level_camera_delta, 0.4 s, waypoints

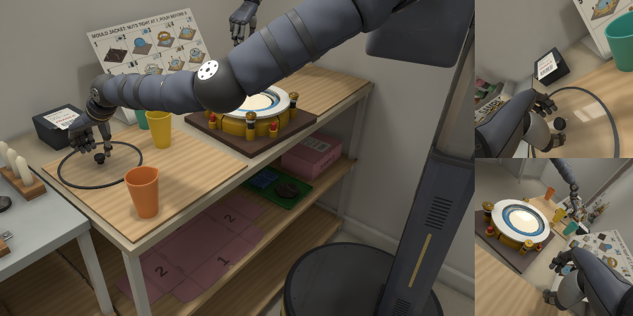R 27 423 1338, 0 100 0, -61 0 -79, 40, tips 14 19 124, 24 74 125, 6 75 125, -10 40 66, -21 39 60. L -366 540 841, 0 100 0, 85 0 -52, 44, tips 15 -17 124, 21 -76 126, 4 -76 125, -12 -77 121, -28 -78 109. Base. Camera 1396, 0 56 83, 100 1 0

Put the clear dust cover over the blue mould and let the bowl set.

R500500500500500500501t500500500i500500500m500500500r500500500l500500500 L499518500501500499482t500490501i500510500m500509501r500509500l500509500 B500500500
